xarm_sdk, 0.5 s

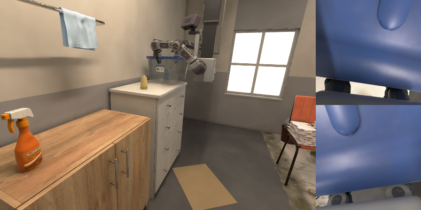R 344 -142 1165, 12 35 -93, 94 -33 0, 0. L 437 123 1165, -12 -34 -93, -95 32 1, 0. Base. Camera -166 1656 1204, 35 -89 -28, -93 -37 3
right.set_servo_cartesian([344.3, -141.6, 1164.6, -179.7, -21.4, 70.6])
right.set_gripper_position(0)
left.set_servo_cartesian([436.6, 123.5, 1164.8, 179.6, -21.1, -108.8])
left.set_gripper_position(0)
base.move(0.0, 0.0, 0.0)

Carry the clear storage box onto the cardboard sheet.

right.set_servo_cartesian([346.2, -137.1, 1180.1, -180.2, -22.1, 71.0])
left.set_servo_cartesian([435.2, 118.7, 1179.8, 180.1, -21.8, -109.0])
base.move(0.0, 0.2, 0.0)
